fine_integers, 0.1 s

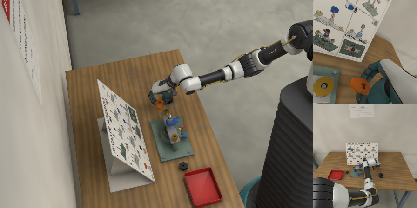R 477 -529 76, 2 0 -100, 74 -67 1, 32, tips 15 24 124, 24 71 125, 6 71 125, -10 43 56, -22 42 51. Base. Camera 1062 681 1562, -28 -61 -74, -88 48 -5
47666,-52935,7590,28661,12731,236,3221,1488,2373,12394,2352,7112,12520,578,7077,12488,-1005,4307,5574,-2188,4164,5059,0,0,0

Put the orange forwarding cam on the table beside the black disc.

47684,-53120,3401,28868,12076,296,1741,1788,5032,11512,2163,5552,12116,619,5766,11974,-1017,4333,5556,-2149,4164,5057,0,13,0
